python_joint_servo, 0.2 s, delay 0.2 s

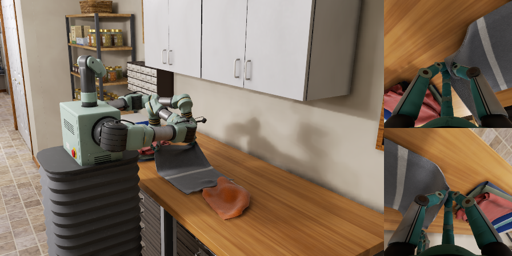R joints 81 -7 -79 94 -144 115 152, 414 173 128, 11 17 -98, 3 98 17, 0, tips 0 -10 148, 3 3 149, -7 5 148. L joints 89 27 -88 77 -132 102 -74, 637 164 128, 21 0 -98, -5 -100 -1, 0, tips 0 9 148, 7 -4 149, -3 -6 147. Torso joints 481. Base. Camera -417 -1452 765, 53 80 -28, 84 -54 1
right.servo_j([1.417, -0.122, -1.381, 1.635, -2.511, 2.000, 2.660])
right.gripper.move(0.000)
right.move_thumb(0.000, -0.010, 0.148)
right.move_index(0.003, 0.003, 0.149)
right.move_middle(-0.007, 0.005, 0.148)
left.servo_j([1.560, 0.467, -1.530, 1.342, -2.308, 1.772, -1.289])
left.gripper.move(0.000)
left.move_thumb(0.000, 0.009, 0.148)
left.move_index(0.007, -0.004, 0.149)
left.move_middle(-0.003, -0.006, 0.147)
torso.move(0.481)
base.move(0.000, 0.000, 0.000)

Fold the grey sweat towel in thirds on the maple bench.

right.servo_j([1.366, 0.036, -1.355, 1.823, -2.512, 1.973, 2.668])
right.gripper.move(0.032)
right.move_thumb(0.000, 0.015, 0.132)
right.move_index(-0.027, -0.015, 0.122)
right.move_middle(0.022, -0.013, 0.124)
left.servo_j([1.588, 0.314, -1.614, 1.272, -2.373, 1.838, -1.196])
left.gripper.move(0.031)
left.move_thumb(0.000, -0.017, 0.132)
left.move_index(-0.024, 0.014, 0.124)
left.move_middle(0.023, 0.014, 0.124)
